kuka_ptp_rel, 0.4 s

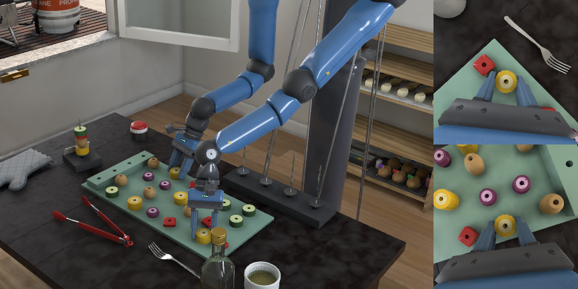R joints 0 -11 100 -5 -62 -168, 469 -234 28, 46 -8 -88, -18 -98 0, 44. L joints -25 41 27 -29 -56 -106, 660 43 29, 39 27 -88, 57 -82 0, 43. Torso joints 725. Base. Camera 1609 834 993, -69 -54 -48, -63 77 2

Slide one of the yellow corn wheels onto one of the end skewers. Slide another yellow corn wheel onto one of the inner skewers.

R: PTP_REL {A1 -0.27, A2 -0.46, A3 4.08, A4 0.00, A5 -3.57, A6 -0.08}
R: GRIP(40.7)
L: PTP_REL {A1 -0.01, A2 -5.52, A3 15.55, A4 2.70, A5 -8.60, A6 -5.79}
L: GRIP(39.6)
